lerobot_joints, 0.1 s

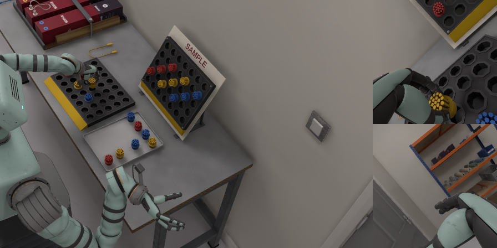R joints 23 17 5 144 82 123 -114, 387 -422 1234, 89 -45 -8, -46 -89 0, 81, tips 13 -10 103, 18 89 104, 3 90 105. L joints 18 65 -27 90 50 -53 60, 500 467 876, 8 3 -100, -96 -25 -8, 22, tips 13 -21 104, 21 -55 106, 5 -56 105. Torso joints 319. Base. Camera -73 -952 2491, 40 49 -78, 85 -52 11
{"right_j1.pos": 23.0, "right_j2.pos": 17.3, "right_j3.pos": 5.1, "right_j4.pos": 143.6, "right_j5.pos": 81.8, "right_j6.pos": 122.6, "right_j7.pos": -114.1, "right_grip.pos": 100, "right_thumb_x.pos": 12.6, "right_thumb_y.pos": -10.3, "right_thumb_z.pos": 103.3, "right_index_x.pos": 17.8, "right_index_y.pos": 89.0, "right_index_z.pos": 104.3, "right_middle_x.pos": 3.4, "right_middle_y.pos": 89.6, "right_middle_z.pos": 105.3, "left_j1.pos": 17.7, "left_j2.pos": 65.3, "left_j3.pos": -27.4, "left_j4.pos": 90.2, "left_j5.pos": 50.5, "left_j6.pos": -52.9, "left_j7.pos": 59.6, "left_grip.pos": 27, "left_thumb_x.pos": 12.6, "left_thumb_y.pos": -20.9, "left_thumb_z.pos": 104.3, "left_index_x.pos": 20.7, "left_index_y.pos": -54.8, "left_index_z.pos": 105.6, "left_middle_x.pos": 5.2, "left_middle_y.pos": -56.2, "left_middle_z.pos": 105.0, "t1.pos": 319.0, "forward.pos": 0.0, "left.pos": 0.0, "turn_left.pos": 0.0}

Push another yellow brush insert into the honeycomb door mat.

{"right_j1.pos": 23.0, "right_j2.pos": 17.3, "right_j3.pos": 5.1, "right_j4.pos": 143.7, "right_j5.pos": 81.8, "right_j6.pos": 122.6, "right_j7.pos": -114.1, "right_grip.pos": 100, "right_thumb_x.pos": 12.6, "right_thumb_y.pos": -10.3, "right_thumb_z.pos": 103.3, "right_index_x.pos": 17.8, "right_index_y.pos": 89.0, "right_index_z.pos": 104.3, "right_middle_x.pos": 3.4, "right_middle_y.pos": 89.6, "right_middle_z.pos": 105.3, "left_j1.pos": 19.1, "left_j2.pos": 64.7, "left_j3.pos": -28.7, "left_j4.pos": 87.1, "left_j5.pos": 53.7, "left_j6.pos": -53.2, "left_j7.pos": 57.8, "left_grip.pos": 9, "left_thumb_x.pos": 14.6, "left_thumb_y.pos": -37.7, "left_thumb_z.pos": 99.4, "left_index_x.pos": 18.9, "left_index_y.pos": -45.0, "left_index_z.pos": 102.4, "left_middle_x.pos": 4.9, "left_middle_y.pos": -49.4, "left_middle_z.pos": 102.8, "t1.pos": 319.0, "forward.pos": 0.0, "left.pos": -0.1, "turn_left.pos": 0.0}
